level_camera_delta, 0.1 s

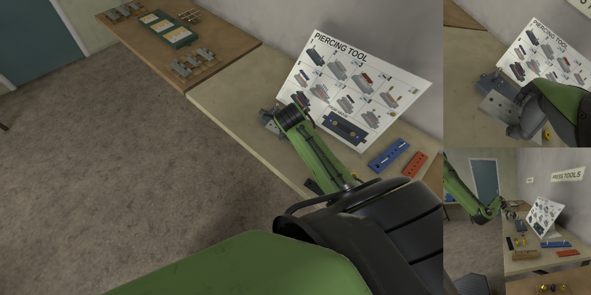R 243 642 452, 1 100 0, 62 0 78, 42, tips 15 14 124, 23 71 125, 5 71 125, -10 42 56. Base. Camera 749, 0 86 51, 100 0 0

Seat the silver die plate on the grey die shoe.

R513489522500506499485t504541487i498478493m500480492r500499500 B500500500
